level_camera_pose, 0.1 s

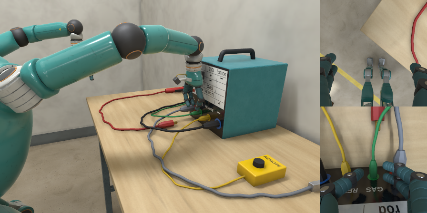R 135 323 871, 7 99 8, -40 -5 91, 33, tips 0 -26 145, 12 24 146, -12 24 146. L -404 271 1159, 0 100 0, 86 0 -52, 126, tips 0 75 145, 12 -74 147, -12 -74 147. Base. Camera 410, 0 35 94, 100 0 0
R534581468507599508460495591033t500500500i500500500m500500500 L399568540500600500586500448126t500500500i500500500m500500500 B500500500

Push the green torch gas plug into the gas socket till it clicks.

R528573465507599508460495591082t500472500i500527500m500527500
